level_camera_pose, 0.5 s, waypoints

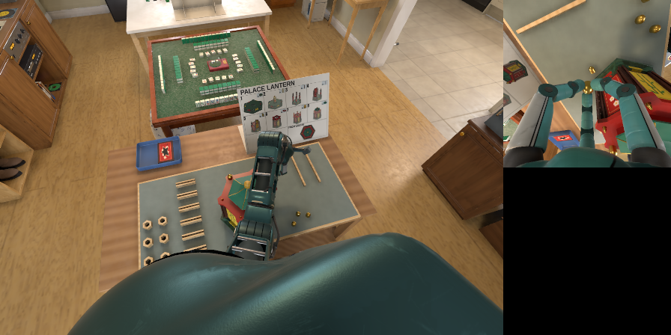R 90 727 470, -1 100 4, -55 3 -84, 12, tips 0 -13 152, 13 8 152, -12 7 151. Base. Head -37 57. Camera 893, 0 84 54, 100 0 0
R522682368499600504445503416012t500500500i500500500m500500500 B500500500 E500500

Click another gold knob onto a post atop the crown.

R492661358504600503458504409000t500514492i482489489m516491490
